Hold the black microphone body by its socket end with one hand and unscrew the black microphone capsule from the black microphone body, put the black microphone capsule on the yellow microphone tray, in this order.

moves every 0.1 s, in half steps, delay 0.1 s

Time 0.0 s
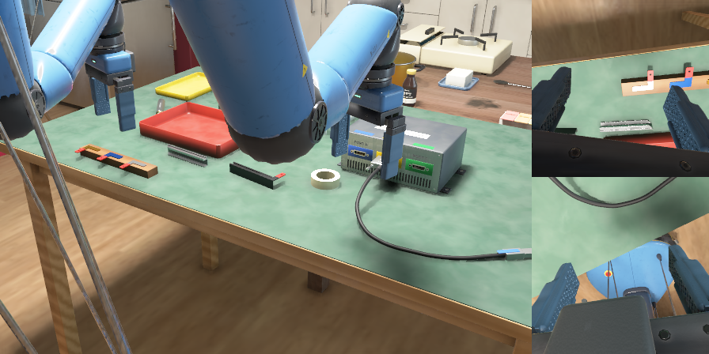C527 R537598456500600500563500422094e501551385 L428598504500600500438500578094e414563429

hold
B501503500
B504510499
B508519497
B511528495
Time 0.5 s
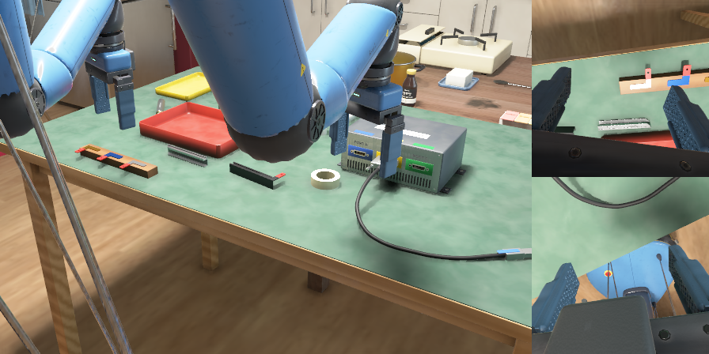C527 R536598459500600500562500422094e500551389 L428598507500600501438499578094e413563433

B514536495
B517544494
B520551492
B522555491
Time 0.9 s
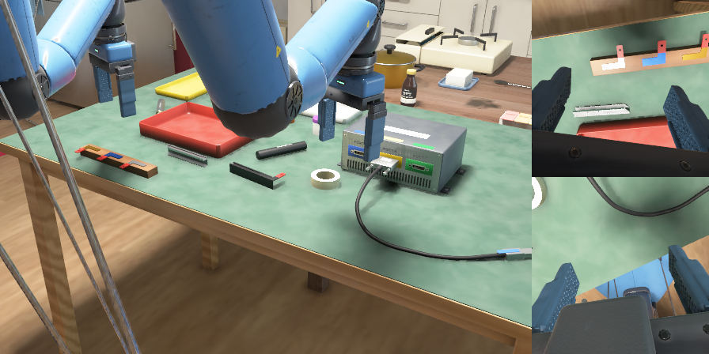C527 R532598474500600500561500421094e496551402 L425598525500600500439500579094e409563447

R499500502 B524558492
B525561491
B525562490
B524561491
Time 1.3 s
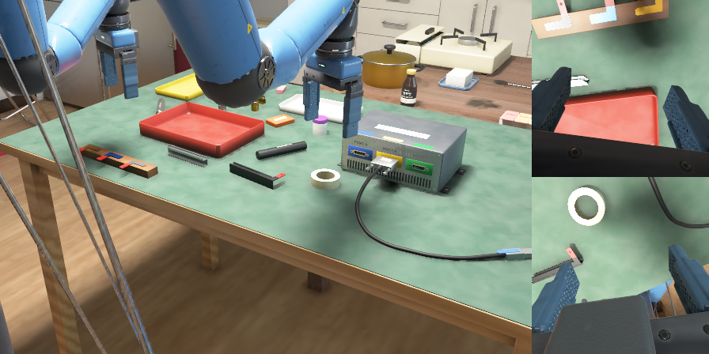C527 R526598502500600500558500419094e487551433 L420599556500600500442500581094e402563481

B523559492
B522555492
B520550492
B517543493
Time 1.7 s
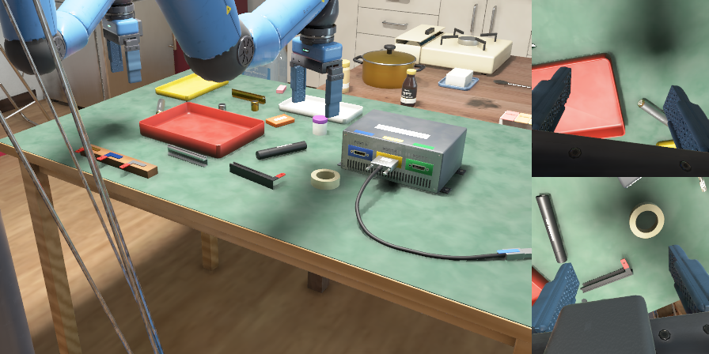C527 R522598523500600500557500418094e482551452 L417599579500600500444500583094e398563502

B514536495
B511528496
B508519497
B504509499
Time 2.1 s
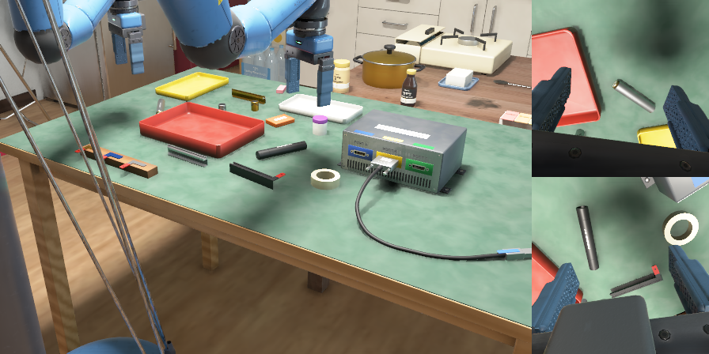C527 R520599537500600500555500417094e478551468 L416599595500600500445500583094e395563519

hold
hold
hold
hold
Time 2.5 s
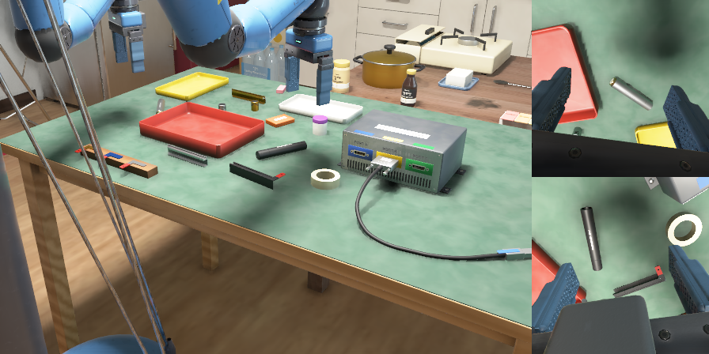C527 R520598537500600500555500417094e478551471 L416598595500600500445500583094e395563522

hold
hold
hold
hold
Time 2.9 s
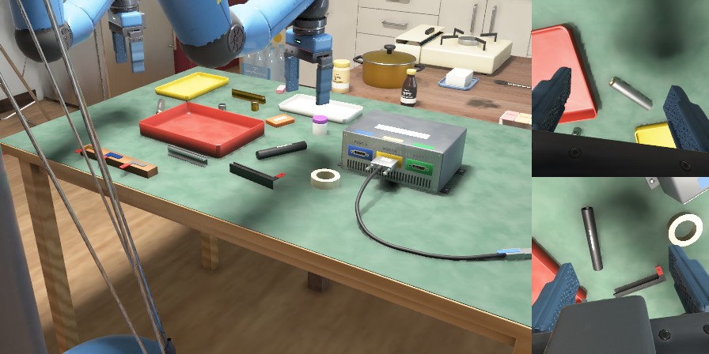C527 R520599538500600500555500417094e478551471 L416599596500600500445500583094e395563522

R499496502500500500460 L505496497501504498460
R495484526500506500460 L524490494503524490460
R489476549500512500460 L546484490507546483460
R488494561500514500500 L562478485510562478500
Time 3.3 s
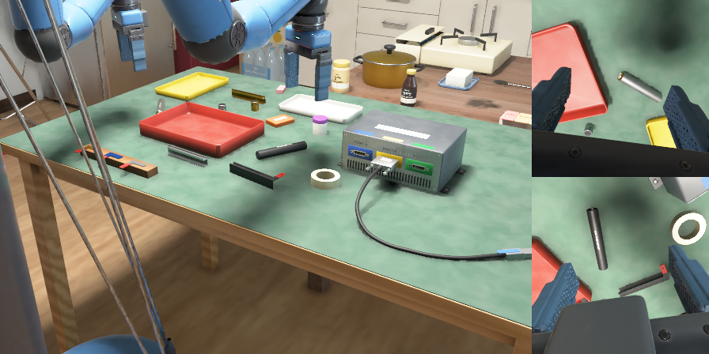C527 R519596543500600500551500414087e479548475 L421597594507600502461501592093e394563521

R489516557500512500461 L569474481511570474500
R493514533502508501500 L574472478514572473461
R497504510 L576470479518572472500
L577468477520572470500
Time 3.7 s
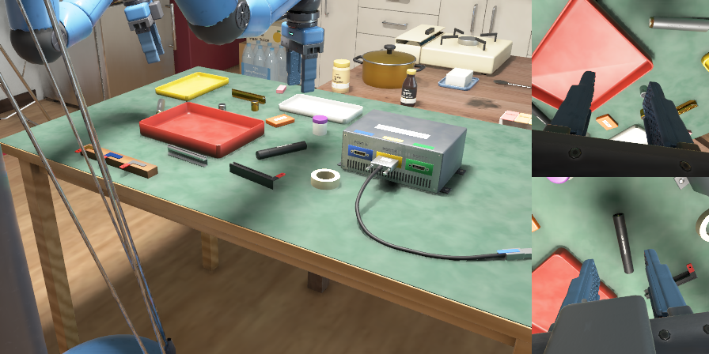C527 R517598551500600500546500411048e480544481 L438591590528596503515492599040e393563519

L575468476521570468500
L576470479523566469500
L576470479527566468500
L576468479530564466500
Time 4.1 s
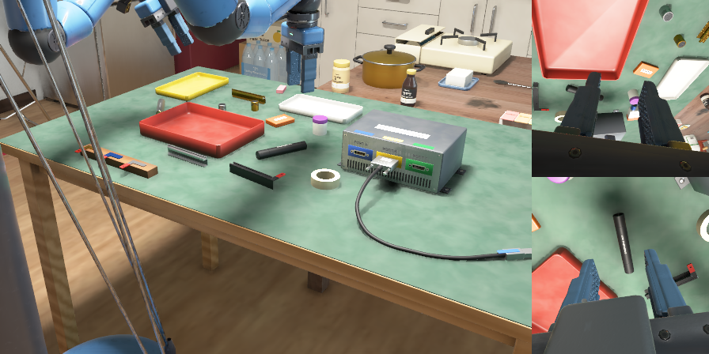C527 R517598551500600500546501411048e480545480 L454584585550586499557467575040e393563518

L577466477530562465500
L577466475532558465500
L575466474533556463500
L568468477532550465500
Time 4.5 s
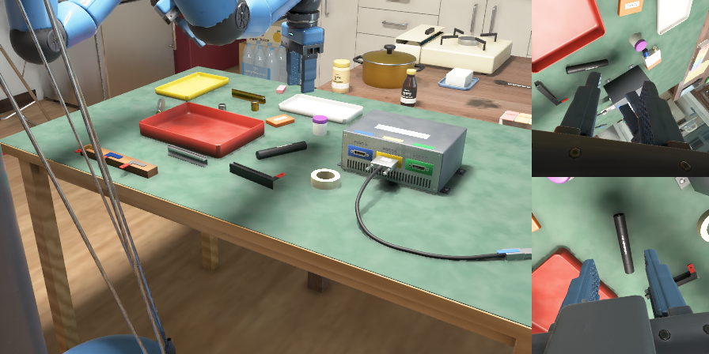C527 R517598551500600500546501411048e480545480 L469577580567574493570440539040e393563519

L561470481529542468500
L552474485524534471500
L542480488521526477500
L525488492512514487500
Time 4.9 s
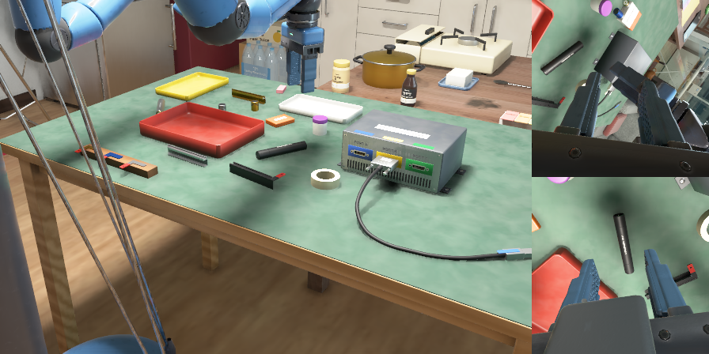C527 R517598551500600500546500411048e480545480 L482571576579559484561421503040e395563522

L507496496503504495500
hold
hold
hold
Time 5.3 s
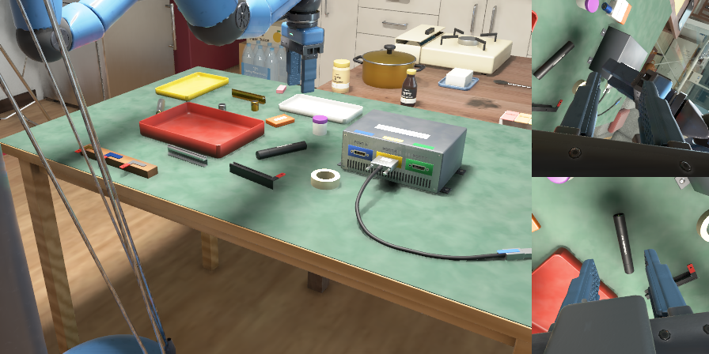C527 R517598551500600500546501411048e480545480 L484570575581557483557418498040e395563522

hold
R500504500 L500504500
R500514500e500516500 L500514500e500516500
R501530498e500532500 L500530500e500532500
R500542500e500540500 L500542500e500540500
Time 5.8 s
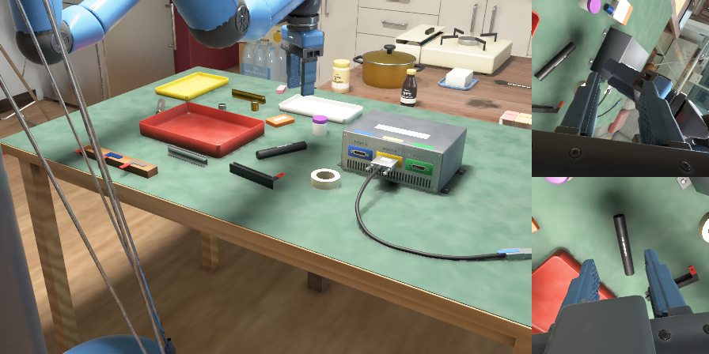C527 R517601551500600500546501411048e480546480 L484573575581557483557418498040e395564522

R500550500e500540500 L500550500e497540497
R500548500e500540500 L500548500e499540498
R500538500e500540500 L500538500e500540500
R500536500e500540500 L498536499e500540500
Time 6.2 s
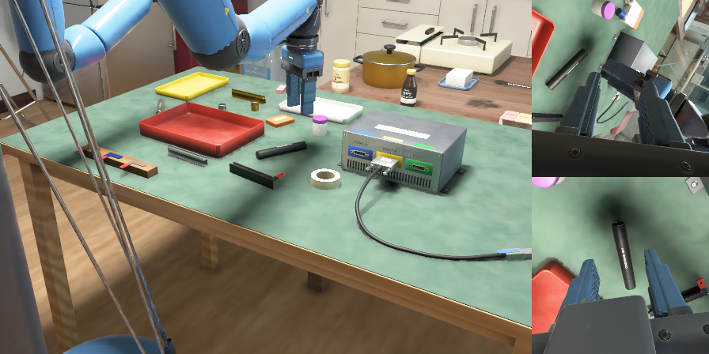C527 R517611551500600500546500411048e480555480 L484584575581557483557418498040e395573522

R500538500e500540500 L498538499e500540500
R500538500e500540500 L500540500e500540500
R500538500e500540500 L500538500e500540500
R500532500e500540500 L500530500e501540502
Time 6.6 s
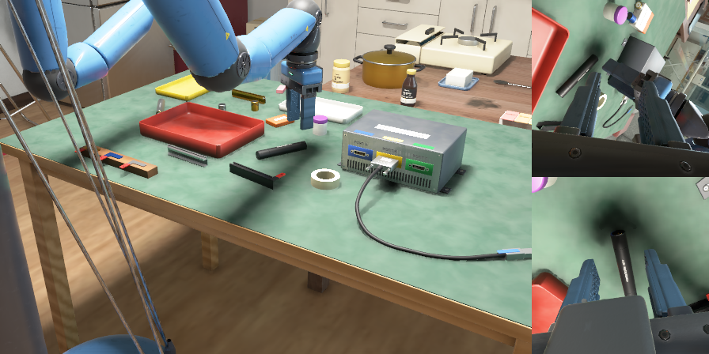C527 R517621551500600500546501411048e480566480 L484593575581557483557418498040e395584522

R500516500e499530502 L500516500e503530503
hold
hold
hold
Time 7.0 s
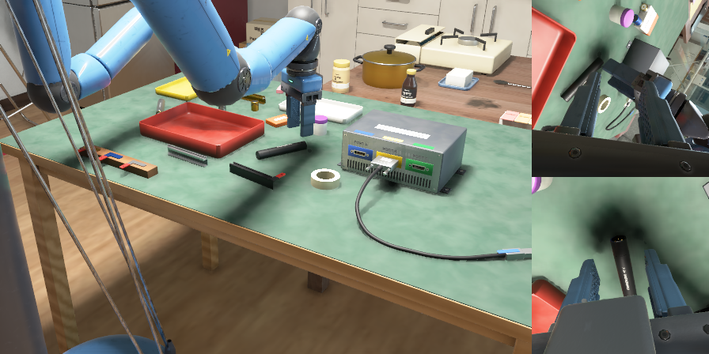C527 R517623551500600501546501411048e480570480 L484595576581557483557418498040e395588522

hold
R498504499
R498520499
R497536497498498499500
